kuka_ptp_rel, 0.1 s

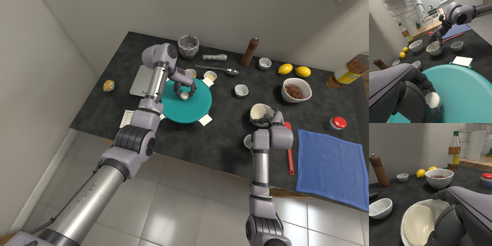R joints 12 5 89 -10 -52 71, 611 -326 61, 49 36 -79, 59 -81 1, 96, tips 15 -11 123, 27 118 118, 5 114 123, -16 106 122, -39 98 105. L joints 55 -10 49 31 -95 -58, 634 56 138, -16 -4 -99, -26 97 1, 29, tips 16 -24 124, 22 -67 125, 5 -69 125, -12 -43 56, -28 -40 50. Torso joints 528. Base. Head 7 66. Camera 219 7 758, 40 5 -91, 12 -99 0

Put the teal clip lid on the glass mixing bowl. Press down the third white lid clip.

R: PTP_REL {A1 0.11, A2 -0.06, A3 -0.39, A4 -0.09, A5 0.29, A6 0.05}
R: SET_thumb({thumb_x 0.9, thumb_y -12.8, thumb_z 1.0})
R: SET_index({index_x 1.1, index_y 11.8, index_z -2.5})
R: SET_middle({middle_x 0.0, middle_y 8.5, middle_z -0.2})
R: SET_ring({ring_x 0.0, ring_y 3.0, ring_z -1.0})
L: GRIP(14.0)
L: SET_thumb({thumb_x -1.2, thumb_y 12.0, thumb_z 5.0})
L: SET_index({index_x 1.0, index_y -6.2, index_z 2.2})
L: SET_middle({middle_x 0.0, middle_y -6.1, middle_z 2.3})
